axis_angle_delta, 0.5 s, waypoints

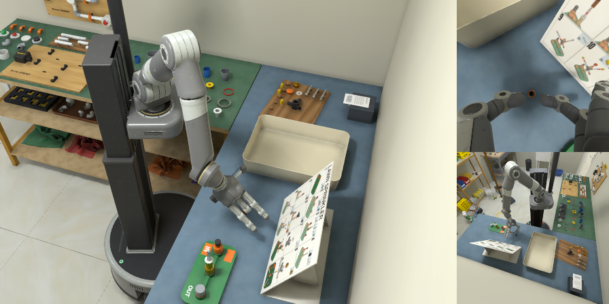R 393 -308 80, 47 22 -85, 51 -86 6, 25, tips 0 -26 157, 30 119 162, 0 22 159, -30 123 158. Base. Camera 337 -1371 1413, 0 70 -71, 100 -1 0

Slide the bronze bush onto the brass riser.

position: 0.5 0.1 -1.3; rotation: -0.43 0.89 -0.16 23.3; gripper: 2.7; thumb: 0.0 0.0 0.1; index: 0.0 0.6 -0.4; middle: 0.0 0.2 0.2; ring: 0.0 0.1 -0.1
base: 0.0 0.0 0.0
